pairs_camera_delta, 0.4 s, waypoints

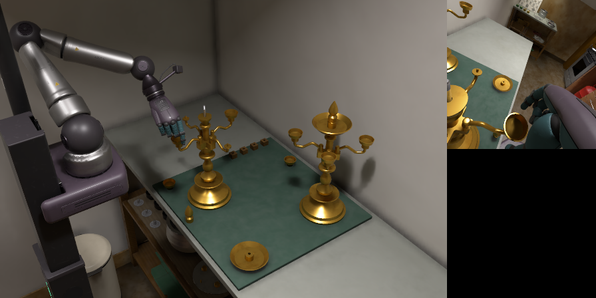R -146 -45 1636, 19 74 64, 46 51 -73, 42, tips 15 8 124, 15 86 126, 6 44 74, -9 39 65, -21 39 59. Base. Camera 1258, -3 -81 -59

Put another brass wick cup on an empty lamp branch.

position x=-10 y=-49 z=+19 rotation rx=-0.1 ry=-0.4 rz=-0.3 grip=+1 thumb thumb_x=+0 thumb_y=+0 thumb_z=+0 index index_x=+0 index_y=+0 index_z=+0 middle middle_x=+0 middle_y=+0 middle_z=-1 ring ring_x=+0 ring_y=+1 ring_z=+2 little little_x=+1 little_y=+0 little_z=+0 | base forward=+0 left=+0 turn_left=+0.0
